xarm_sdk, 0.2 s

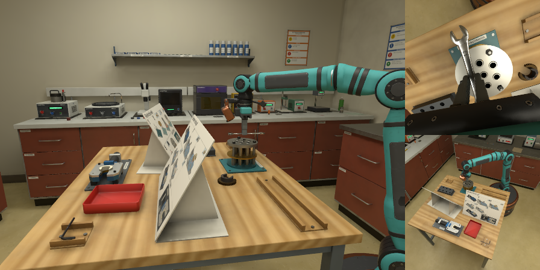R 495 -476 1008, -2 1 -100, 16 99 1, 12. Base. Camera 869 603 1262, -16 -96 -23, -99 16 0
arm.set_servo_cartesian([495.5, -475.9, 1008.5, 179.4, -1.3, 170.9])
arm.set_gripper_position(95)
base.move(0.0, 0.0, 0.0)

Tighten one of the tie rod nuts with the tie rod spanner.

arm.set_servo_cartesian([503.6, -417.0, 1009.0, 180.0, -0.5, 151.1])
arm.set_gripper_position(0)
